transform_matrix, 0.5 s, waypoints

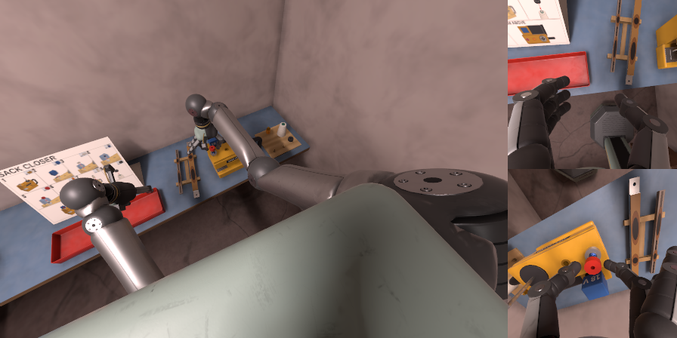R 653 -57 219, 1 -2 -100, 25 97 -1, 34, tips 0 -27 145, 23 103 129, 0 25 147, -23 98 133. L 524 264 253, 40 -4 -92, -9 -100 1, 68, tips 0 44 145, 23 -42 147, 0 -42 147, -23 -42 147. Base. Camera 118 -28 841, 47 -22 -85, -41 -91 0
right matrix: -0.968 0.252 0.006 0.653 0.252 0.968 -0.015 -0.057 -0.010 -0.013 -1.000 0.219; gripper: 0.034; thumb: 0.000 -0.027 0.145; index: 0.023 0.103 0.129; middle: 0.000 0.025 0.147; ring: -0.023 0.098 0.133
left matrix: 0.911 -0.093 0.401 0.524 -0.083 -0.996 -0.043 0.264 0.403 0.006 -0.915 0.253; gripper: 0.068; thumb: 0.000 0.044 0.145; index: 0.023 -0.042 0.147; middle: 0.000 -0.042 0.147; ring: -0.023 -0.042 0.147
base: 0.000 0.000 0.000

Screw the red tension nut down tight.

right matrix: -0.634 -0.773 0.005 0.653 -0.773 0.634 -0.008 -0.057 0.003 -0.009 -1.000 0.220; ring: -0.023 0.101 0.130
left matrix: 0.913 -0.088 0.397 0.524 -0.084 -0.996 -0.028 0.264 0.398 -0.008 -0.917 0.252; gripper: 0.069; thumb: 0.000 0.045 0.145
base: 0.001 0.000 0.000
